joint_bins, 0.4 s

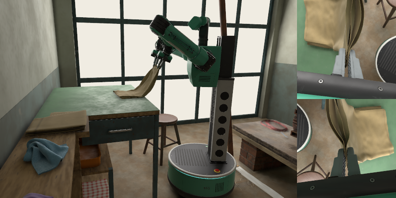R joints 109 58 -87 137 100 -68 -28, 424 -134 1046, 25 42 -87, 89 25 37, 6. L joints 126 24 -97 137 -92 69 38, 385 -1 1044, 43 -23 -87, -89 -24 -38, 7. Torso joints 552. Base. Camera 348 1745 1225, 7 -97 -25, -100 -7 1

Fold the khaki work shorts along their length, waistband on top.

130 129 129 135 136 124 137 14 127 127 133 133 136 126 133 17 129 128 128 128
